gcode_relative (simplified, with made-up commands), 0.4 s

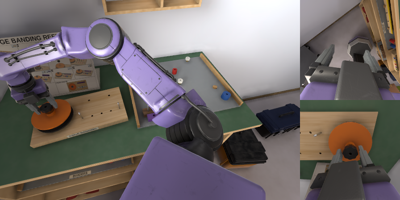R 625 -175 910, 0 0 -100, 54 84 0, 53. L 428 277 950, 0 0 -100, 0 -100 0, 94. Base. Head -62 51. Camera 86 -68 1384, 30 -56 -78, -88 -47 0

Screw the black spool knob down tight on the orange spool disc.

T1 G91 G1 X0.2 Y-0.2 Z0.4 A0.0 B0.2 C-47.2 S42.3
